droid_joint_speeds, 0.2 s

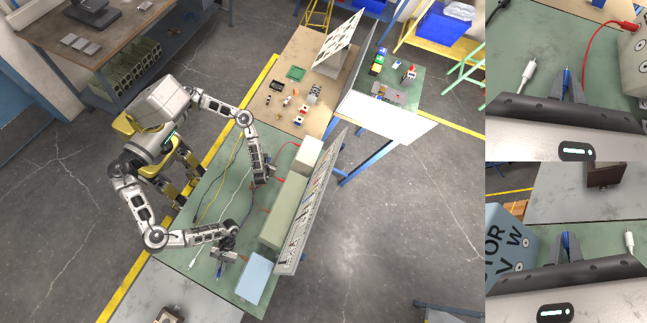R joints 88 33 -109 77 47 -102 -55, 555 -364 66, 17 -80 -58, -98 -21 0, 12. L joints 88 9 -124 61 75 -105 -34, 517 253 17, -6 82 -57, 100 7 0, 12. Torso joints 404. Base. Camera 589 -338 1154, -16 40 -90, 89 46 5

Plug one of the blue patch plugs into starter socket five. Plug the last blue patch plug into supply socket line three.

[0.44, 0.10, 0.04, 0.68, 0.02, -0.11, -0.28, 1.00, 0.04, 0.01, 0.01, 0.04, 0.01, -0.03, 0.00, 1.00, -0.002, 0.000, 0.000, 0.00]
